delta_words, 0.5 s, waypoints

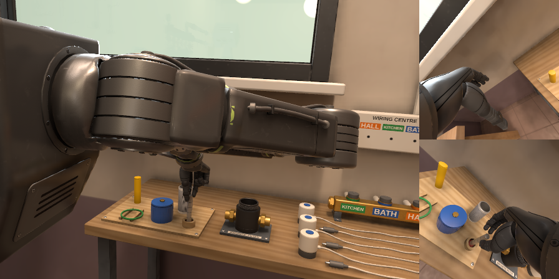R -36 301 753, 0 100 0, 26 0 97, 21, tips 13 23 105, 20 56 105, 5 56 105, -9 34 55, -18 33 50. L -371 128 874, 0 100 0, -15 0 -99, 81, tips 13 10 103, 18 -89 104, 3 -90 105, -11 -90 102, -24 -88 86. Base. Camera 387, 1 20 98, 100 -5 0

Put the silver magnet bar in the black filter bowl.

R down 10 tipaway 0 close 18t500509500i500489500m500490500r500500501l500500500 L right 0 B500500500
